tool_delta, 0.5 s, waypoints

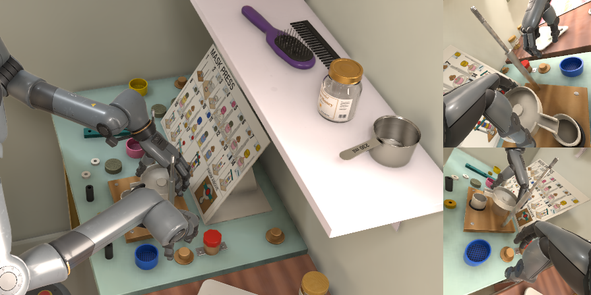R -11 1269 1016, 0 100 1, 36 0 93, 54, tips 16 11 123, 27 82 125, 6 82 125, -13 40 67. L -59 1267 1215, -1 100 -1, -92 0 39, 96, tips 16 16 120, 29 -106 123, 6 -105 125, -17 -99 121. Base. Camera 1350, 5 68 73, 100 -8 0

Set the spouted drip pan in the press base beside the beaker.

R500500500500500500501t500499500i500500500r500500500 L501500504500506498495t500488503i500508502m500508501r500501501 B500500500
